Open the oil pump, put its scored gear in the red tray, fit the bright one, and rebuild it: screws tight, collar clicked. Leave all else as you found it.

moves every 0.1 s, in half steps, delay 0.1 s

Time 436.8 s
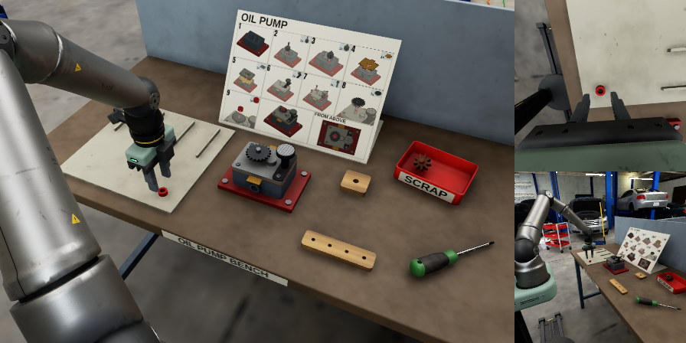C545 R440671420500600500543500590038e417552356

R500502500
hold
hold
hold
R500508500
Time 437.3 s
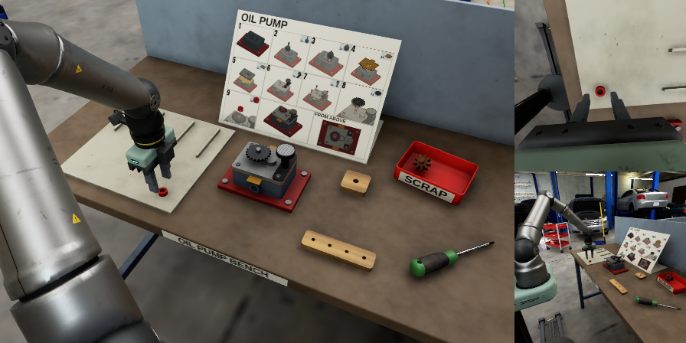C545 R440671420500600500543500590038e417552356

R500518500
R500524500
R498526501
R501524502
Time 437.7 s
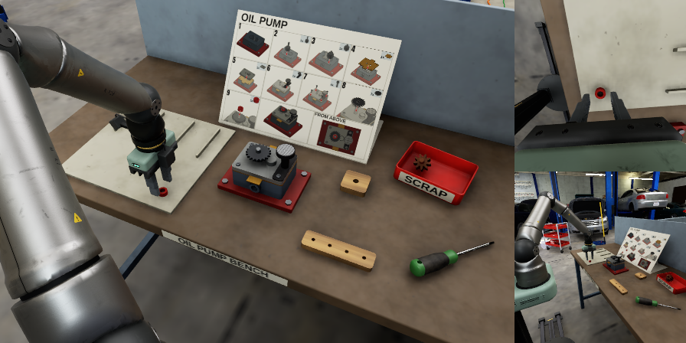C545 R440675420500600500543500590038e417554358

R501518502
R500510500
R499508498
hold
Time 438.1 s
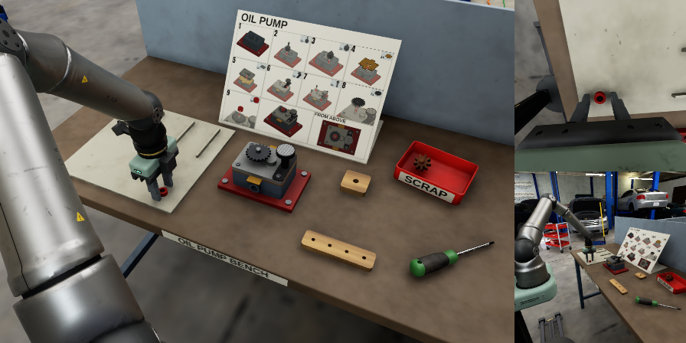C545 R440679420500600500543500590038e417556360

hold
R500500500500500500462
hold
hold
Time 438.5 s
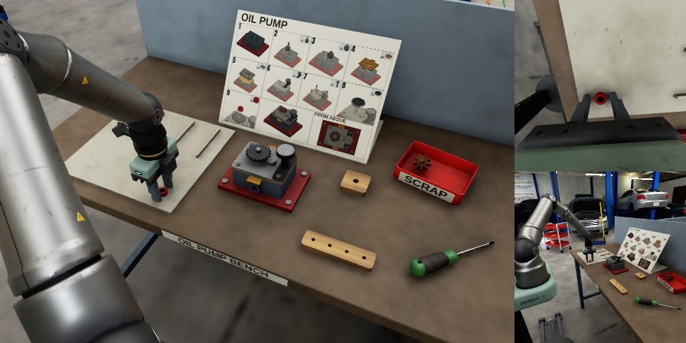C545 R440679420500600500543500590021e417556360

hold
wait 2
R500492500
R500484500
R500476500
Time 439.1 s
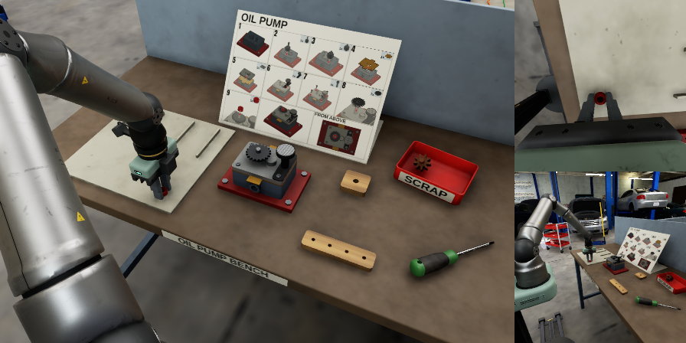C545 R440679420500600500543500590021e417556360

R501466502
R507438502
R517414504
R535410508
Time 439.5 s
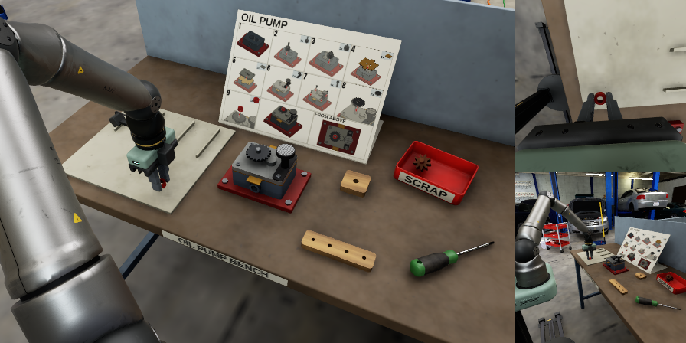C545 R441670420500600500543500590021e418551356

R556418512
R578434517e533480498
R589450519
R597466522
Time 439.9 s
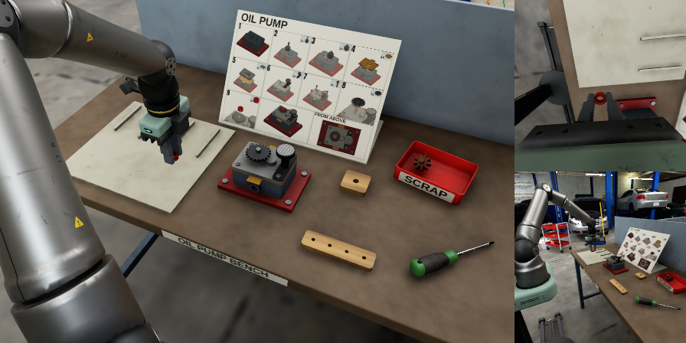C545 R453652422500600500543500590021e425544352

R601478522
R603488522
R603496522
R599504521
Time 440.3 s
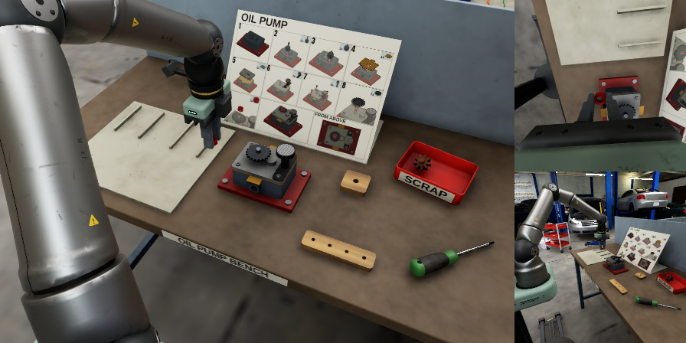C545 R475646427500600500543500590021e435545358

R590510520
R568520514
R542526509
R519524505
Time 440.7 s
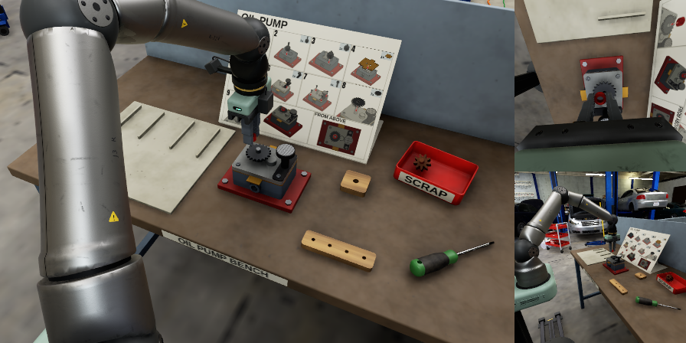C545 R494649431500600500543500590021e446550365

R505518502
R500514500
R500510500
hold
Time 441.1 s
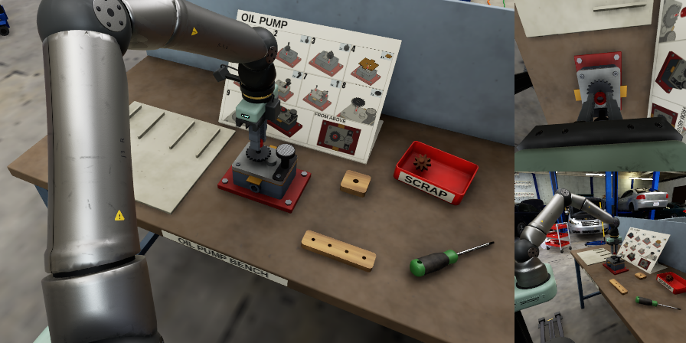C545 R496653431500600500543500590021e448552368

hold
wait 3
R500502500
R499504498
R499508498
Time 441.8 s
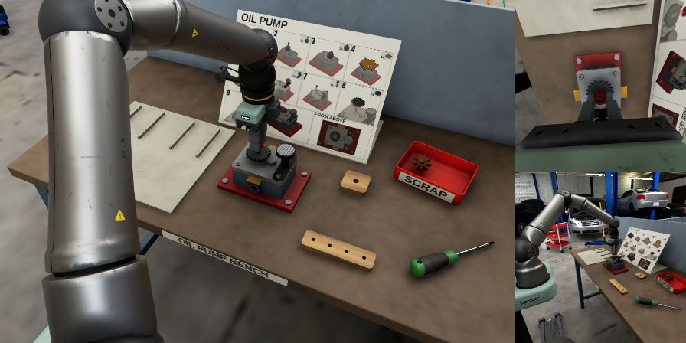C545 R496654431500600500543500590021e448552368

R498510501
R501512502
R500512500e494508507
R500512500
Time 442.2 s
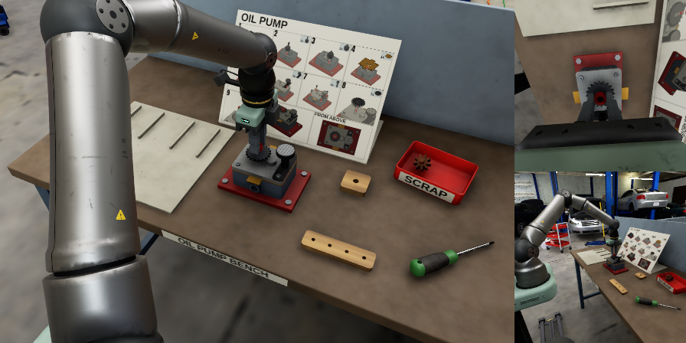C545 R496656431500600500543500590021e448553369

R500514500
R500508500
hold
hold
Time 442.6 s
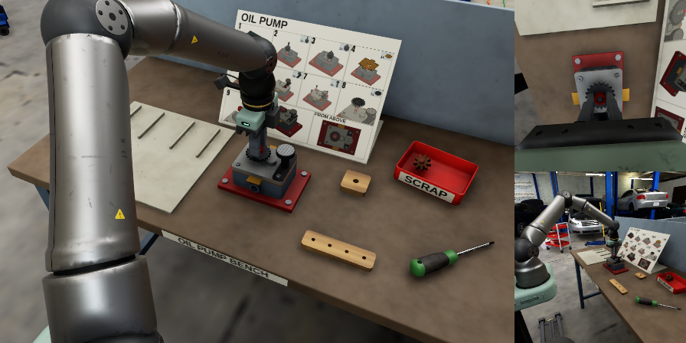C545 R496658431500600500543500590021e447554370

R500504500500500500510
R500500500500500500509
R500488500
R500478500
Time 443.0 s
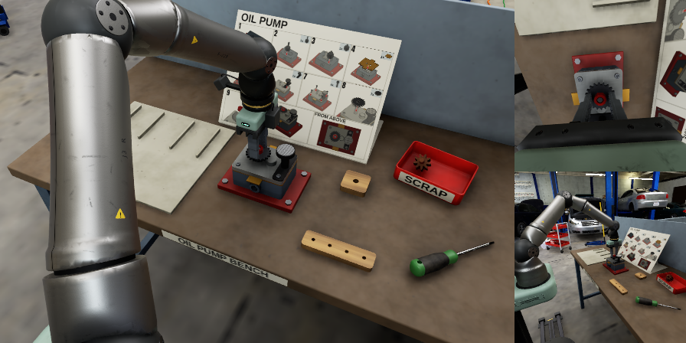C545 R496658431500600500543500590030e447554370

R500482500
R500490500
hold
hold
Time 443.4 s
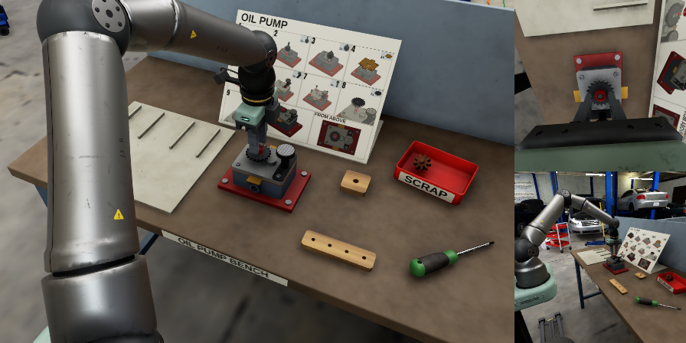C545 R496654431500600500543500590030e447553368

R500500500500500500483
hold
hold
hold
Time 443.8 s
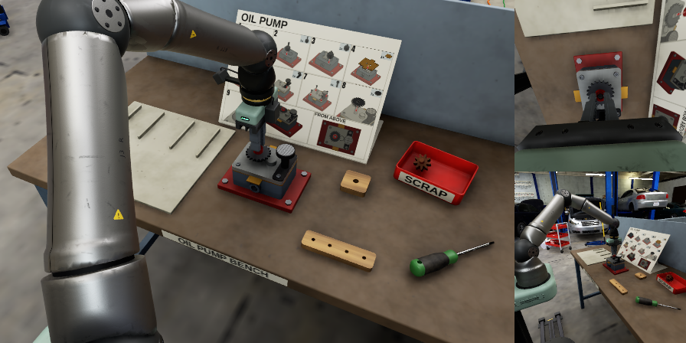C545 R496654431500600500543500590013e447553368

hold
R500506500
R500510500
R500514500
R502516499
R500520500
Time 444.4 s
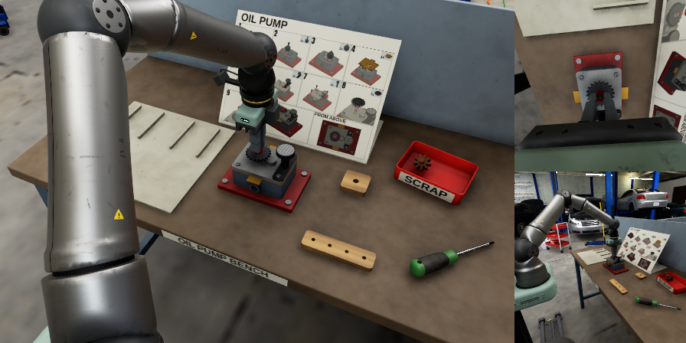C545 R496655431500600500543500590013e447553369

R500524500
R500526500
R501526502
hold
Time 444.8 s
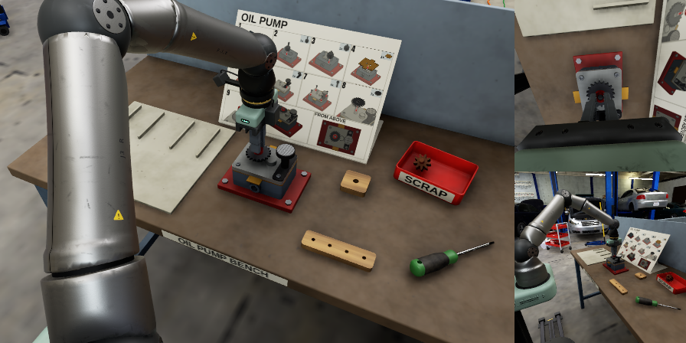C545 R496655431500600501543500590013e447553369

hold
R501516502
R501508502
R501502502
R500496500500500500516
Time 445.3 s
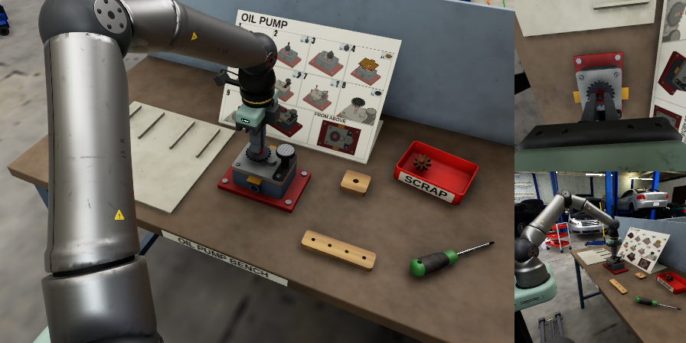C545 R496655431500600500543500590013e447553369

hold
R500496500
hold
R500502500
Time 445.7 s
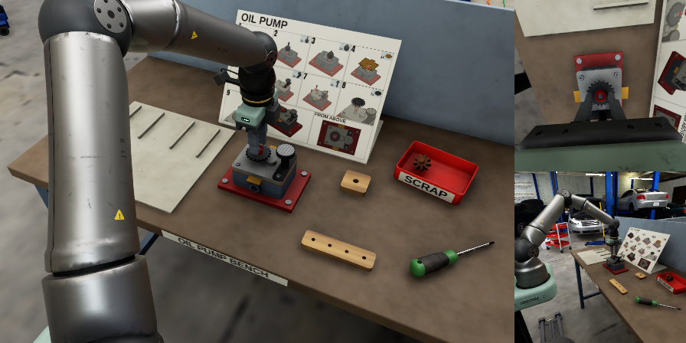C545 R496655431500600500543500590029e447553369

R500508500
R500514500
R500514500
R500510500
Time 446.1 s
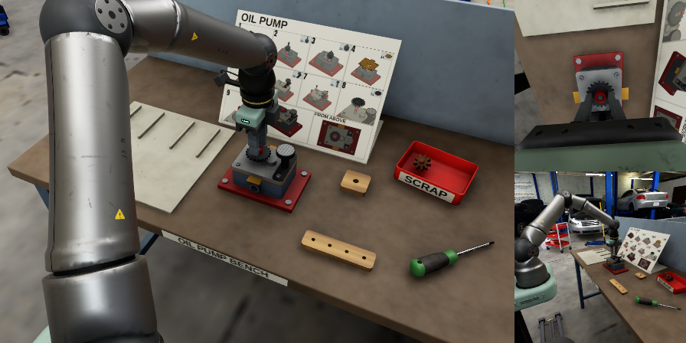C545 R496656431500600500543500590029e447553369

hold
hold
R500500500500500500471
hold
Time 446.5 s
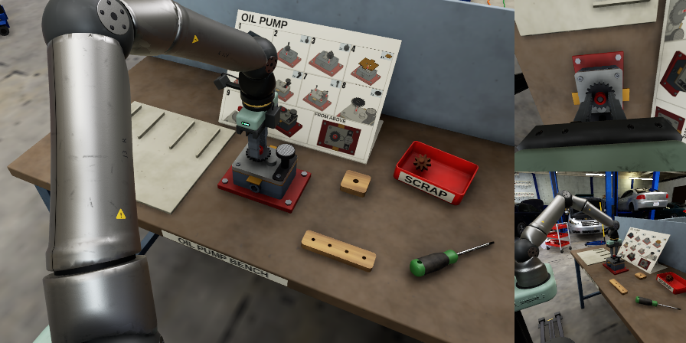C545 R496658431500600500543500590029e448554370

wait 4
R500498500
R500496500
R500494500
hold
hold
R500500500
hold
hold
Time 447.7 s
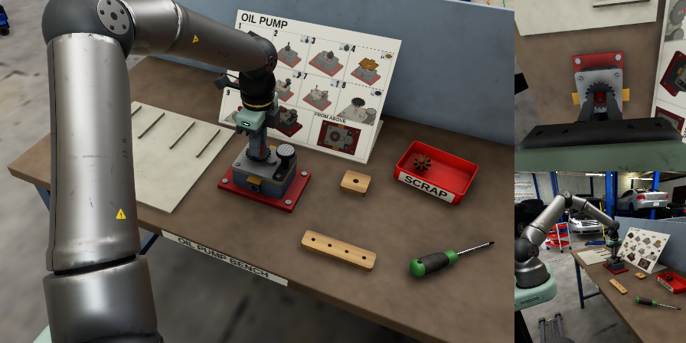C545 R496658431500600500543500590021e448554370

hold
R499498498500500500519
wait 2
R500502500
R500498500500500500540
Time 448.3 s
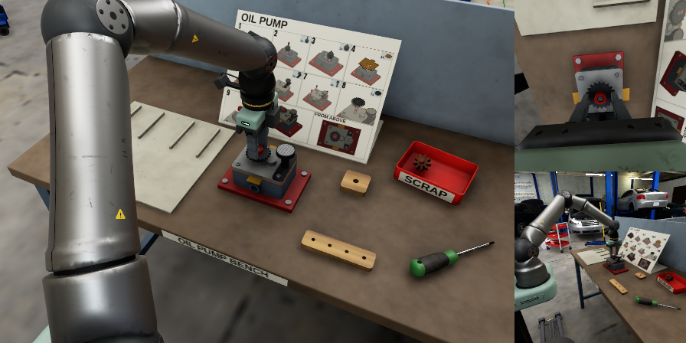C545 R496657431500600500543500590040e448554369

R501486502500500500540
R501472502500500500520
R500458500
R499440496
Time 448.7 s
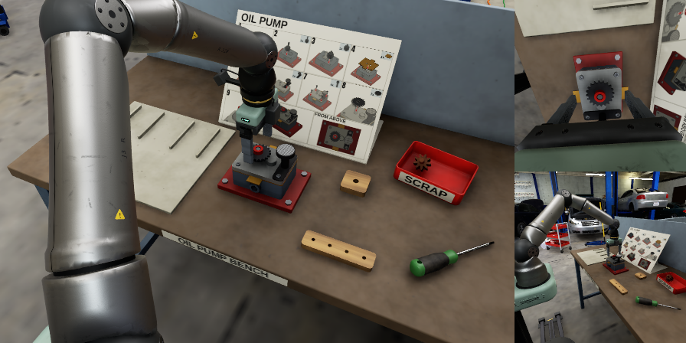C545 R496654431500600500543500590090e448553368

R495422487
R489418478
R486426469
R486442469
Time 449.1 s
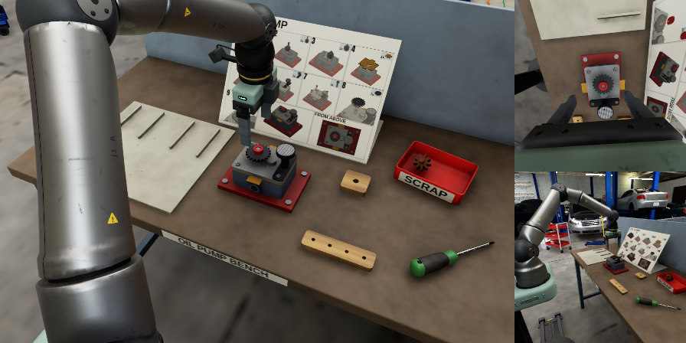C545 R495639429500600500543500590090e446545361

R487460473
R490474480
R494484485
R496488491
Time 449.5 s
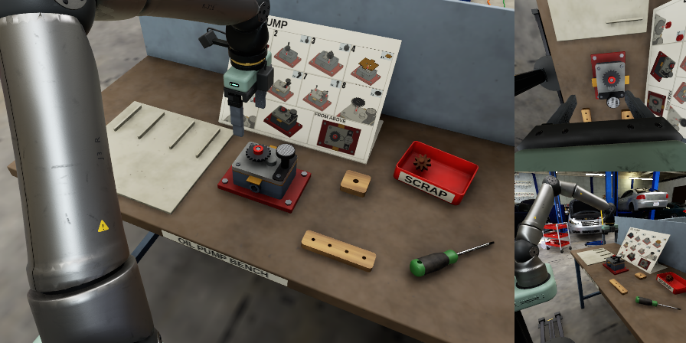C545 R492629423500600500543500590090e445538353

R498492494
R499496496
hold
hold
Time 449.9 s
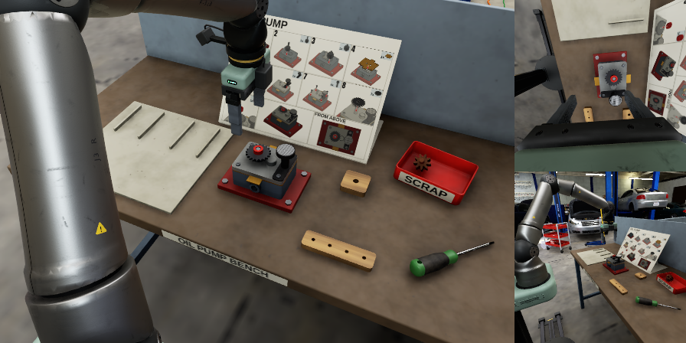C545 R492627421500600500543500590090e444536351

hold
hold
hold
hold
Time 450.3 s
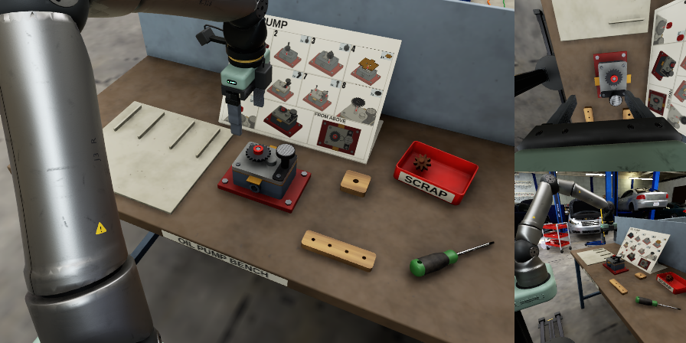C545 R492627421500600500543500590090e444536351

hold
hold
hold
hold
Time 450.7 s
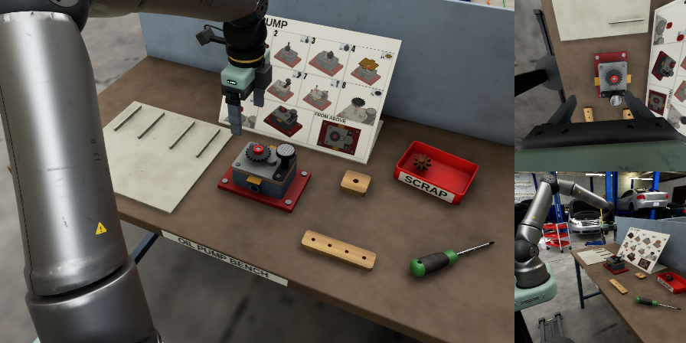C545 R492627421500600500543500590090e444536351

done
